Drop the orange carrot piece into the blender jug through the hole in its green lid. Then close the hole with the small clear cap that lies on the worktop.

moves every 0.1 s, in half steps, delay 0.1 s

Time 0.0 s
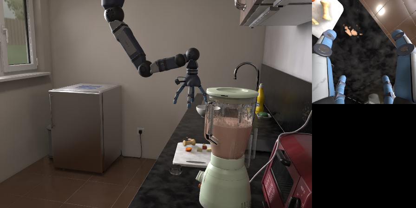C512 R547572610500600500524500597150t500414647i586500647m500586647r414500647e487529629

hold
R500500500497500492500t500504500i496500500m500496500r504500500
R498500500495500481500t500507500i493500500m500493500r507500500
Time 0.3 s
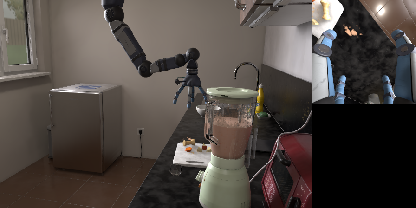C512 R548572609503600499524500597150t500415647i584500647m500584647r415500647e485530629

R486502498495518481500t500510500i491500500m500491500r509500500
R474504490500544486500t500510500i490500500m500490500r510500500
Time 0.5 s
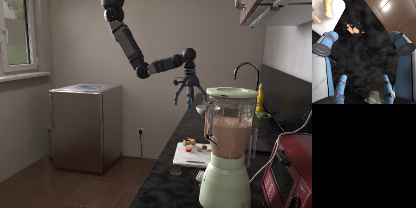C512 R546572609511599496534500594137t500424647i577500647m500577647r423500647e481533631

R467506485505560491500t500508500i490500500m500490500r510500500
R465506483507566495500t500506500i490500500m500490500r510500500
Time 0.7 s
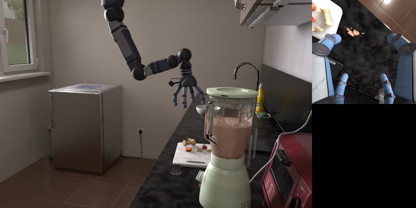C512 R543573608513599496551497586128t500428647i572500647m500572647r428500647e476535631

R465508483508566497500t500505500i489500500m500489500r511500500
R463508484508566497500t500506500i489500500m500489500r511500500
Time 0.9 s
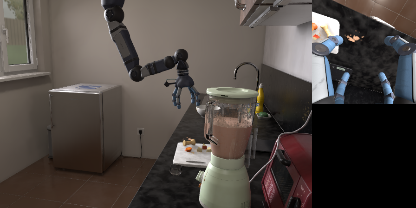C512 R538574605513599495575493566115t500432647i564500647m500564647r436500647e473537631

R463508484507566495500t500507500i489500500m500489500r511500500
R463508484508566497500t500507500i489500500m500489500r511500500
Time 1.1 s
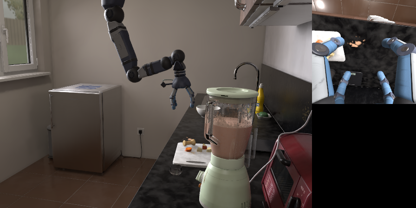C512 R535574604514599495586490550107t500436647i559500647m500559647r441500647e469538632

R463510484508568497500t500508500i489500500m500489500r511500500
R465510483507568495500t500508500i489500500m500489500r511500500
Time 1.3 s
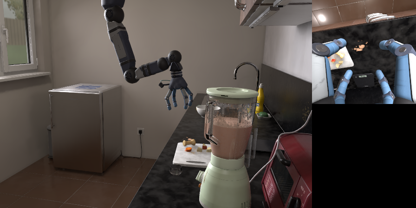C512 R531575602514599494596488525096t500440647i552500647m500552647r448500647e466539632

R465510485507566493500t500509500i489500500m500489500r511500500
R465512485505566491500t500508500i488500500m500488500r512500500
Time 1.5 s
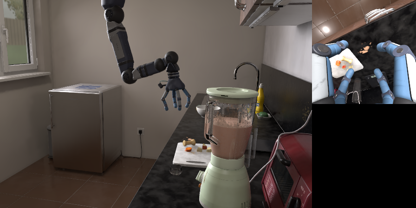C512 R527576600515599493599485500084t500446647i546500647m500546647r454500647e463540633

R463512486505566491500t500509500i488500500m500488500r512500500
R463512484506566489500t500510499i494500499m500494499r506500499
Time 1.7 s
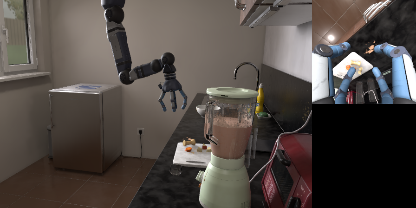C512 R522578598517598490593481468068t500453647i537500647m500537647r463500647e458541634

R467514483506566487500t500510499i494500499m500494499r506500499
R465516485508566489500t500511500
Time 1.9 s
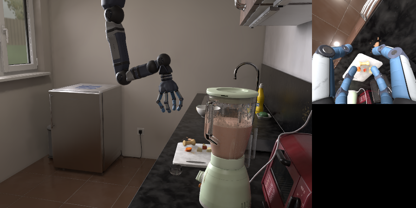C512 R519579597519598489584478451061t500458646i535500646m500535646r465500646e454542636

R465516485508566487500i499500500m500499500r501500500
R465518485508566487500t500507498i487500496m500487496r513500496
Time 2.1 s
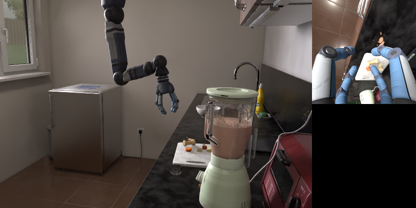C512 R516581595520597487568476430053t500464647i533500646m500533646r467500646e450543638

R466520487508566487500t500501500i499500500m500499500r501500500
R467520485508566487500t500501500
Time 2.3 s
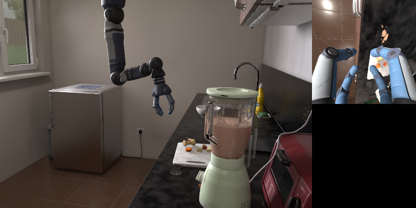C512 R511584593522596484541476412046t500466646i529500645m500529645r471500645e446543640

R467522485508566487500t500508498i492500498m500492498r508500498
R468524487508566487500t500501500i502500501m500502501r498500501
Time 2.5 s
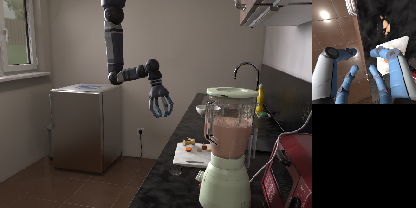C512 R507586591523596482516478404040t500471645i526500645m500526645r474500645e443543643

R468526487510564486500t500501500i498500500m500498500r502500500
R468528487510564484500t500497502i506500502m500506502r494500502
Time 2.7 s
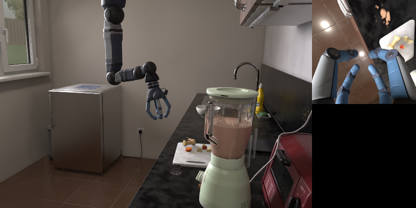C512 R505588590523595480497481402043t500469646i528500646m500528646r472500646e440543645

R470530487510564484500
R470532489510562484500
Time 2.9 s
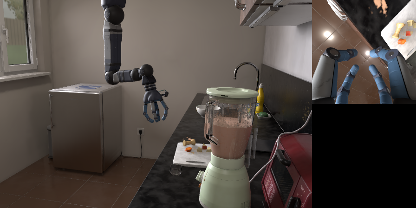C512 R501592589524595478471486405046t500468647i530500646m500530646r470500646e438543647

R476526488508552487500
R480520491507538491500
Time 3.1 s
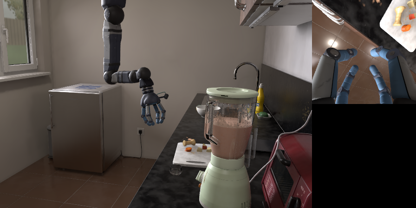C512 R498595587524594476448491415048t500468647i532500647m500532647r468500647e436543649

R489512492503524493500
hold
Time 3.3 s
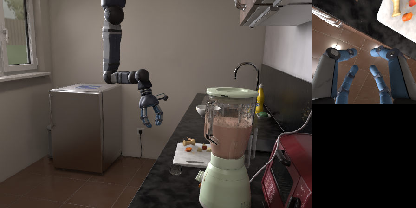C512 R497596587524594475443493418048t500468647i532500647m500532647r468500647e436542650

hold
hold
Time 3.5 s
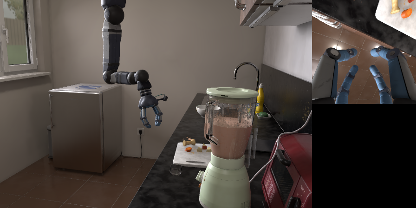C512 R497596587524594475442493419048t500468647i532500647m500532647r468500647e435542650

B500499501
B500495506
B500486516
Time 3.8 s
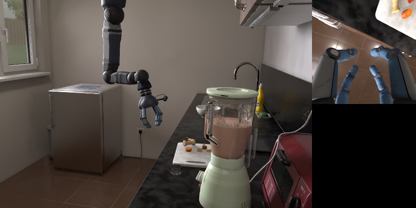C512 R497596587524594475443493418048t500468647i532500647m500532647r468500647e435542649

B500477527
B499468537
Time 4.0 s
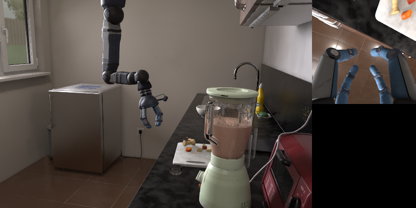C512 R498596585524594476445493417048t500468647i532500647m500532647r468500647e434542644

B500460546
B500452554
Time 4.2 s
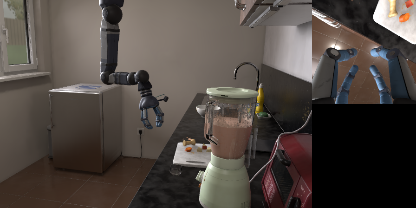C512 R499596581526594477450493413048t500468647i532500647m500532647r468500647e431542635

B501446561
B501441567
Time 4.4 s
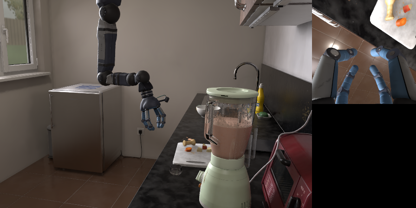C512 R502596575528594480458493409048t500468647i532500647m500532647r468500647e429542622

B502438572
B502435576
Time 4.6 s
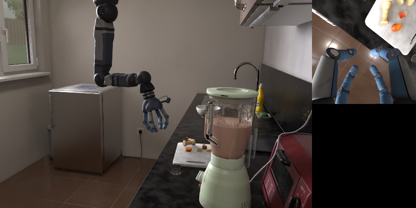C512 R506596568530594483468493405048t500468647i532500647m500532647r468500647e429542608

B502433577
B502432577
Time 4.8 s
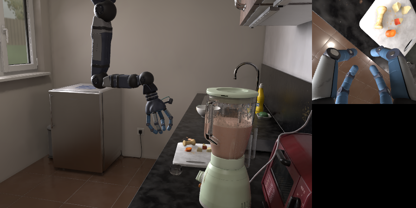C512 R512596560532594487483493402048t500468647i532500647m500532647r468500647e430542592

B502433577
B502436575
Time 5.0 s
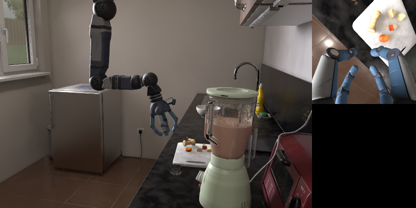C512 R518596555533594491495493400048t500468647i532500647m500532647r468500647e433542576

B502440570
B502444564
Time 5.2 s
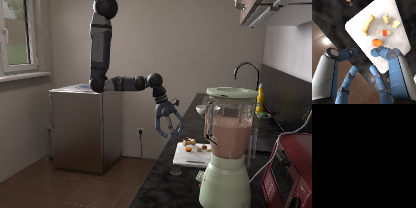C512 R523596551534594494503493400048t500468647i532500647m500532647r468500647e437542562

B501450558
B500456550
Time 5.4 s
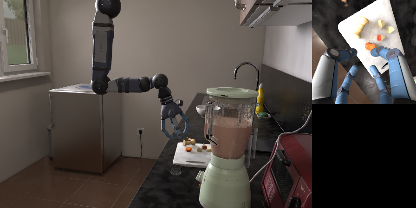C512 R529596548534594497513493401048t500468647i532500647m500532647r468500647e442542550

B500464542
B500472532
